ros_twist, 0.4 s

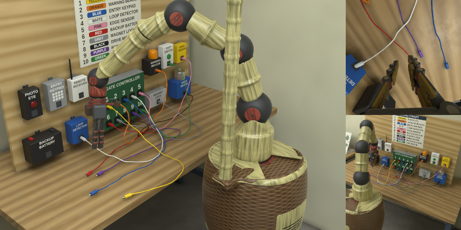R 518 399 877, 3 10 -99, -98 22 -1, 25. Base. Camera -887 1087 1733, 71 -55 -43, -61 -79 0

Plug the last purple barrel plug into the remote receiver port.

twist: {linear: {x: -0.085, y: 0.019, z: 0.009}, angular: {x: 0.00, y: 0.00, z: 0.71}}
gripper: {position: 0.044}
cmd_vel: {linear: {x: 0.000, y: 0.000}, angular: {z: 0.000}}
